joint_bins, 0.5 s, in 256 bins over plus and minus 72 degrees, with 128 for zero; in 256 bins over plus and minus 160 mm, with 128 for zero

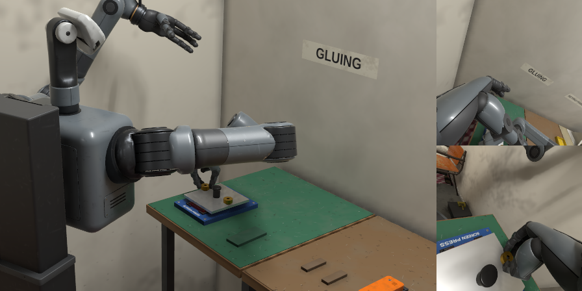R joints 74 61 -87 85 -49 55 104, 534 -88 54, -1 0 -100, -9 100 0, 16, tips 11 28 123, 25 60 125, 6 61 124, -13 42 57. L joints 66 37 -8 103 81 -87 90, 580 19 476, -21 -90 -39, -95 10 29, 96, tips 17 13 122, 29 -106 123, 6 -107 125, -18 -107 121. Torso joints 629. Camera -1000 -974 866, 82 45 -36, 49 -87 3

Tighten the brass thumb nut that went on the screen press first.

128 128 128 128 128 128 128 54 116 92 144 130 146 135 128 144 135 128 128 128 128 128 128 128 128 128 128 255 128 128 128 128 128 128 128 128 128 128 128 128 128
